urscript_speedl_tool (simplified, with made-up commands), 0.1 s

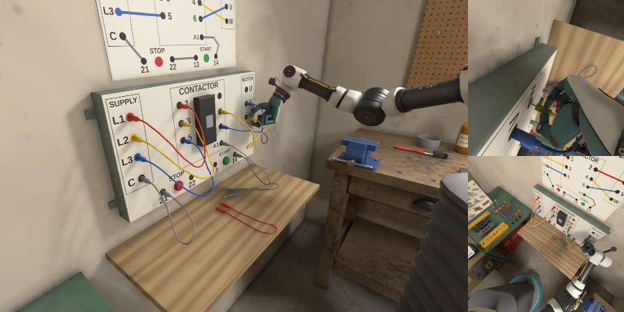R 62 279 983, -88 22 -42, 13 97 22, 1, tips 18 35 107, 19 57 108, 7 45 62, -10 43 56, -22 42 51. Base. Camera 549, -1 41 91, 100 2 0

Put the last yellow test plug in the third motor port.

speedl(in_tool([0.015, 0.003, -0.001, 0.00, 0.00, 0.00]), a=5)
rq_move(255)
set_thumb([0.000, 0.000, 0.000])
set_index([0.000, 0.000, 0.000])
set_middle([0.000, 0.000, 0.000])
set_ring([0.000, 0.000, 0.000])
set_little([0.000, 0.000, 0.000])
set_base([0.000, 0.000, 0.00])
